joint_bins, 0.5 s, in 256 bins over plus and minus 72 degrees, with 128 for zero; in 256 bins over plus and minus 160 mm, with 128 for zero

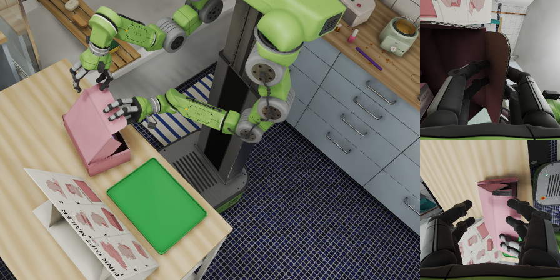R joints -6 -31 87 77 112 153 -51, 479 -171 1084, 31 -3 -95, -94 16 -31, 61, tips 18 -39 147, 18 39 147, -18 39 147, -18 -39 147. L joints -58 -24 25 86 55 64 85, 470 -54 1038, 97 -8 22, -22 2 98, 0, tips 18 8 146, 18 -7 146, -18 -7 146, -18 7 147. Torso joints 768. Base. Camera 778 657 2157, -41 -35 -84, -80 58 15

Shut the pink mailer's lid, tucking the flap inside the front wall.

115 131 133 118 121 131 128 124 128 128 128 128 128 128 128 128 128 128 128 128 128 128 128 128 128 128 128 0 128 128 128 128 128 128 128 128 128 128 128 128 128 128 128 128
